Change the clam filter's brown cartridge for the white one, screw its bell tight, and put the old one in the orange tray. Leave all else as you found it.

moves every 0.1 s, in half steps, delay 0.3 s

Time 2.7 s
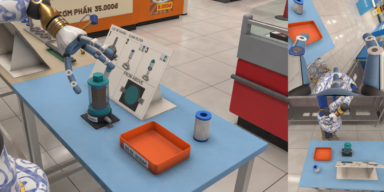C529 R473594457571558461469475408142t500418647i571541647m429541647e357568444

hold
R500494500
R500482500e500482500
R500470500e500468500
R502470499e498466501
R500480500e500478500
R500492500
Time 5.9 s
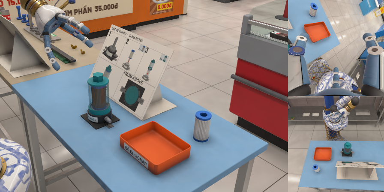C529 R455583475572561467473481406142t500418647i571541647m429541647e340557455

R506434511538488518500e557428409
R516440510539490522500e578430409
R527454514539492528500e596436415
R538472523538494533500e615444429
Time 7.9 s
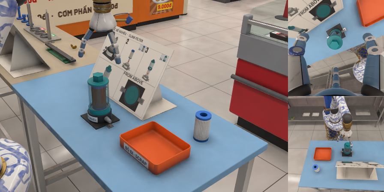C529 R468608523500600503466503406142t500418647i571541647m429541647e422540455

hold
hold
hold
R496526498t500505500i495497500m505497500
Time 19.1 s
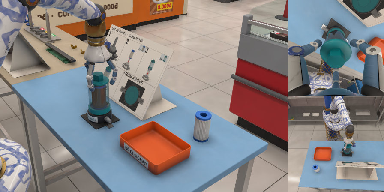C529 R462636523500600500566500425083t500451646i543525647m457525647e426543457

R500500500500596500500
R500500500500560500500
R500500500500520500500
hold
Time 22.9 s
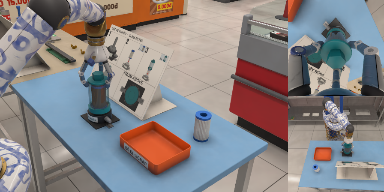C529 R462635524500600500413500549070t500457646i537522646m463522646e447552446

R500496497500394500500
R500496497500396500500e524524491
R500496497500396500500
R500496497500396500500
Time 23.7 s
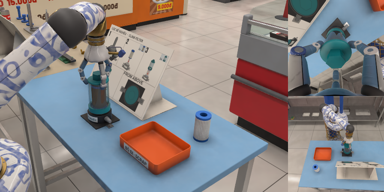C529 R462635523500600500453500412070t500456646i537522646m463521646e457561443

hold
Rt500515497i483488495m518490495
Rt500499500i500500501m501500500
Ri501500500m499500500
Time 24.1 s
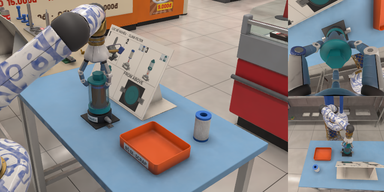C529 R462635523500600500479500402072t500455646i537522646m462521646e459563443

R500498500t500499500i501501500m499501500
Rt500499500i502501500m499501500
R499498498500500500500t500498500i502501500m499501500
Rt500496500i503502500m497502500
R500500500m498501500
Rt500499500i503501500m498501500
Rm499501500
R499500498500524500500e500500500
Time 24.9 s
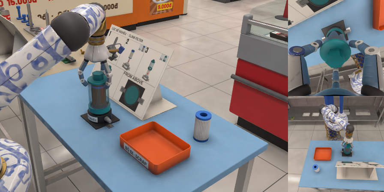C529 R462635523500600500479500402078t500452646i540523647m459523646e458563442

R500500500500566500500
R500500500500596500500
R498498501500604500500
R500498500500604500500
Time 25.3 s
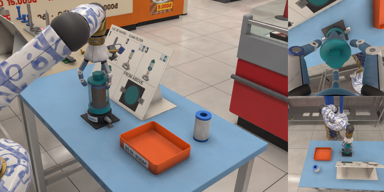C529 R462635523500600500472500404082t500450646i542524647m457524646e458563442

R500498500502604499500e480478504
R500498500500606500500
R502500499500604500500
R500500500500604500500
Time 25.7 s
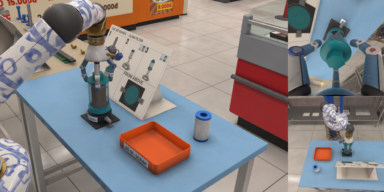C529 R462635523500600500414500450083t500450646i543524647m457524646e454557444

R500498500500604500500
R500498500500604500500e478484508
R500500500500604500500
R500500500500604500500
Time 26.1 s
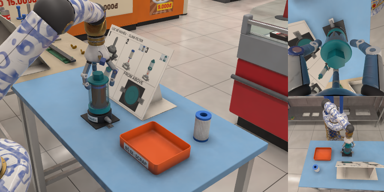C529 R462635523500600500404500528083t500450646i543524647m457524646e448553445

R498498501500604500500
R500498500500604500500
R500498500500602500500e481490508
R500500500500602500500
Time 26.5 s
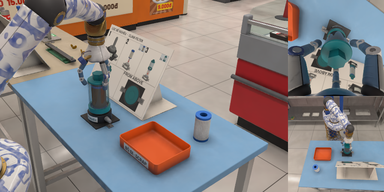C529 R462635523500600500453500588083t500450646i543524647m457524646e443549448

R502500499502604499500
R500500500502606499500
R499500498500604500500
R500498500500604500500
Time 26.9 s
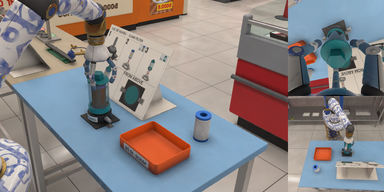C529 R462635523500600500530500595083t500450646i543524647m457524646e438547450

R500498500500604500500e485496507
R500500500500604500500
R500500500502602499500
R498498501502604499500
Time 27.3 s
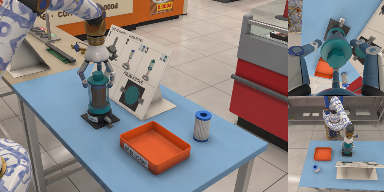C529 R462635523500600500590500543083t500450646i543524647m457524646e433544453

R499500498500604500500
R500500500500604500500
R500500500500604500500
R500500500502604499500
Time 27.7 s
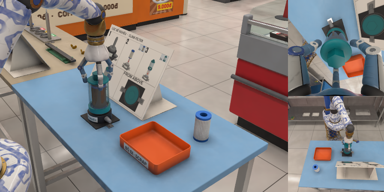C529 R462635523500600500594500466083t500450646i543524647m457524646e429544455

R500500500502604499500e487498506
R500498500500604500500
R500498500500604500500
R500500500500580500500
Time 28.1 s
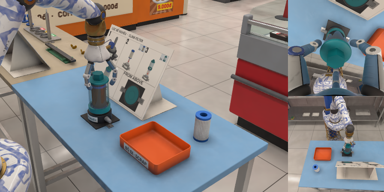C529 R462635523500600500541500409083t500450646i543524647m457524646e424543458

R499500498500538500500
hold
hold
Rt500506500i495497500m505497500
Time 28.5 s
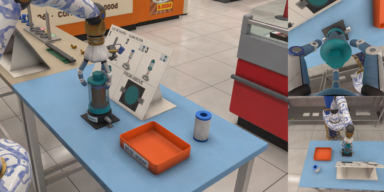C529 R462635523500600500469500405083t500450646i543524647m457524646e421543460

Rt500511500i490495500m510495500
Rt500504500i494497500m506497500
Rt500512498i484491496m516491496
Rt500523494i472483490m529483490
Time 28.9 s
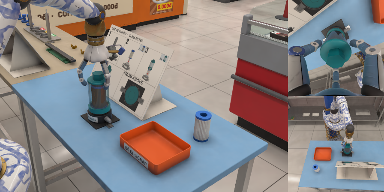C529 R461635523500600500466500406078t500453646i541523647m459523646e421543460

Rt500530491i465480485m535479485
R500498500500476500500
R500498500500434500500
R500498500500404500500t500528492i467480486
R500498500500396500500
R500498500500396500500
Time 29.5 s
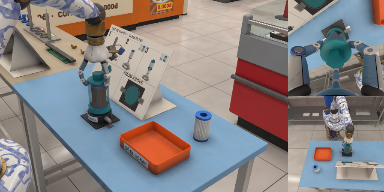C529 R462635523500600500473500404070t500456646i537521646m463521646e421543459

R500498500500396500500e523500487
R500498500500396500500
R500498500500394500500
R499498498500396500500
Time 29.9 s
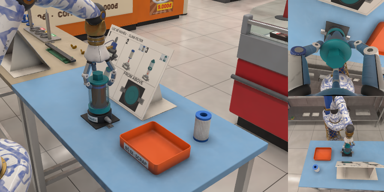C529 R462635523500600500547500412070t500456646i537521646m463522646e424543457

R499498498500396500500
R499498498500396500500e523506487
R499498498500396500500
R499498498500394500500
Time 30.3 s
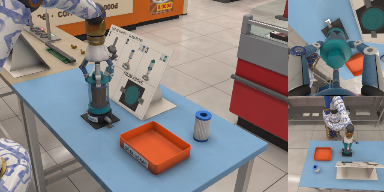C529 R462635524500600500596500472070t500456646i537521646m463522646e429543455

R499498498499394498500
R500498497499396498500
R500498497498398501500e525510487
R500498497498396501500
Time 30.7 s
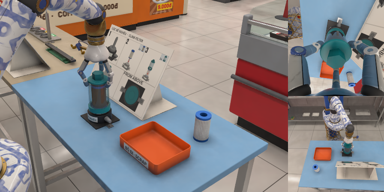C529 R462635524500600500587500550070t500457646i537522646m463522646e433545452

R500498497500394500500m533478485
R500498497500396500500
R500498497500396500500e527512488
R500498497500396500500
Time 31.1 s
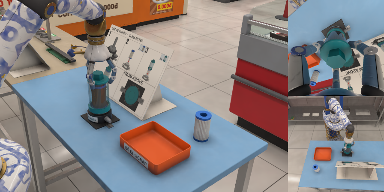C529 R462635524500600500525500597070t500457646i537522646m463522646e438547450

R502498499500394500500
R502498499499394498500
R502498499500396500500e527518488
R502498499500398500500
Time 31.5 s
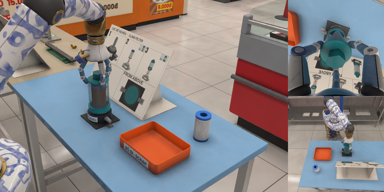C529 R461635524500600500456500590070t500457646i537522646m463522646e444549447

R502498499500398500500
R502498499500396500500
R502498499500394500500e525524490
R502498499500394500500
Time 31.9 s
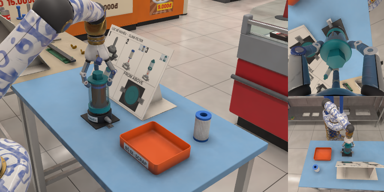C529 R461634524500600500402500521070t500457646i537522646m463522646e449553445

R502498499500396500500
R500498500500396500500i468478486m534478485
R500498500500396500500e523526494
R500496500500420500500
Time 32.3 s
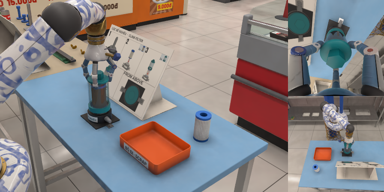C529 R462634523500600500417500444070t500457646i536522646m462522646e454558444

R499492498500464500500
R499492498500492500500
R500494500
hold
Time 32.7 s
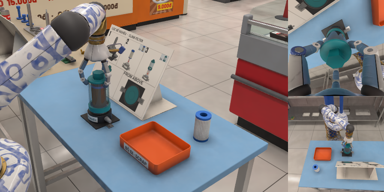C529 R462634523500600500475500403070t500456646i537521646m462521646e459563443

hold
hold
hold
R499476498500506500500
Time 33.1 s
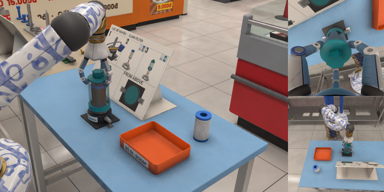C529 R462633523500600500479500402070t500456646i537521646m463521646e459563442

R499450498500514500500
R500430500500520500500
R500424500500522500500
R500424500500524500500
R500426500500522500500e481482505
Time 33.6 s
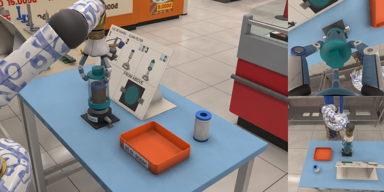C529 R462629523500600500476500403070t500456646i537521646m463521646e457560442

R500434500500518500500
R497444500500516500500
R491454505500512500500
R486464509500506500500
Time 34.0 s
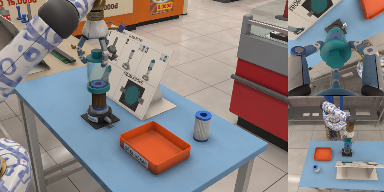C529 R462611523500600500458500409070t500456646i537521646m463521646e452555443

R477476513
R468486518499496498500
R461492522499492498500m533477486
R454496525500490500500
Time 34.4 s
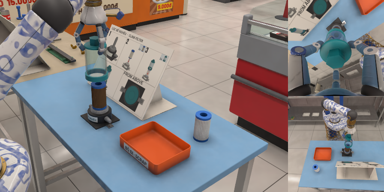C529 R460602524500600500450500413070t500456646i537521646m463521646e448552445

R445498530501486502500
R437500537500484500500
R429506540500482500500
R423514542500480500500e482516544
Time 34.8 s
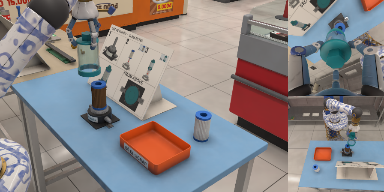C529 R452599529500600500454500411070t500456646i537521646m462521646e445552449

R429536540501482502500
R438562535501486502500
R461582522500490500500
R482590510500494500500
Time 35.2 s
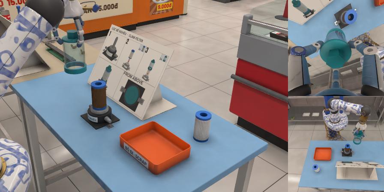C529 R438600536500600500465500406070t500456646i537521646m462521646e440554458

R494588502
R500582500
R502570499
R502562499e520524502
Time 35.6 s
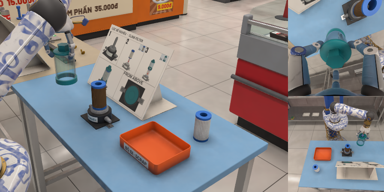C529 R427618543500600499475499403070t500456646i537521646m462521646e441559463

R502552499
R499542498
R499522498
hold
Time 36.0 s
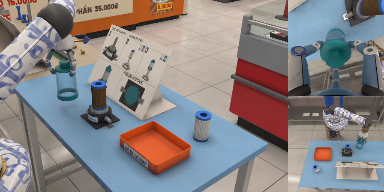C529 R427634543500600499475500403070t500456646i537521646m462521646e445564464

R502500499
hold
R500498500
hold
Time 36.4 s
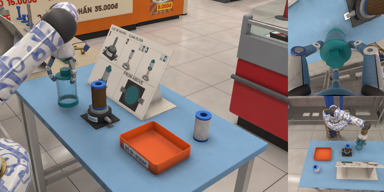C529 R427640543500600500475500403070t500456646i537521646m462521646e446566465

R500504500
R500516500
R500524500
R500522500
R500518500
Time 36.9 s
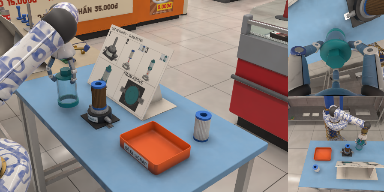C529 R427641543500600500475500403070t500456646i537521646m462521646e446566465

R500514500
R500510500t500514497i483488495m518488495
Rt500499500i499500500m500500501
Ri501500500m499500500
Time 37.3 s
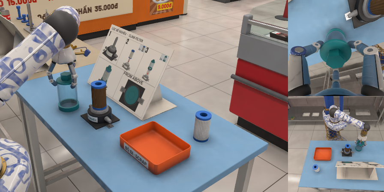C529 R427646543500600500475500403070t500456646i537521646m462521646e447568466

Rt500499500i501501500m499501500
R500506500t500499500i501500500m499500500
Rt500498500i502501500m498501500
Rt500492500i508504500m493504500
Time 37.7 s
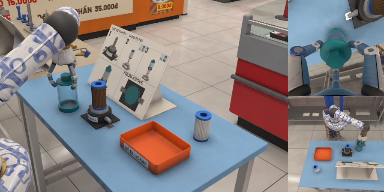C529 R427647543500600500475500403074t500454646i538522646m461522647e447568466

Ri508505500
Rt500496500i505503500m496503500
hold
hold
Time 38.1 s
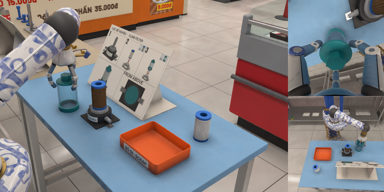C529 R427648543500600500475500403080t500451646i541524646m458524646e447569466

hold
R500468497506500498500t500497500i503501500m497502500
R500440497510500497500
R500432497510500497500
R500438500509500498500i501501500e498474476
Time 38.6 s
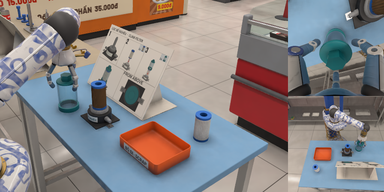C529 R427647543500600500475500403090t500447646i546527646m454527646e447569466

R503448497509502498500
R506456492512504495500t500503500i497499500m502498500
R514466486516508492500t500505500i495497500m505497500
R522476479520512489500t500502500i498499500m502499500
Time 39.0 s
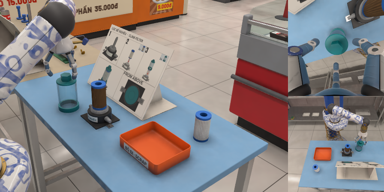C529 R427633543502600508475509404096t500444646i548528646m452528646e446561460

R530486470524514488500t500504500i494497500m506497500
R532494466525518487500t500499500i501501500m499500500
R535496464526520484500i501501500
R536498465526520484500
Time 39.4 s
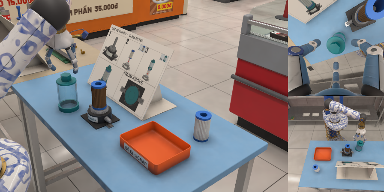C529 R431626540511597521469523408089t500448646i545526646m455526646e446553451

R535498464527518486500m499501500e457454442
R536498462527520483500e447454448
R538498464527520483500
R536498465527520483500
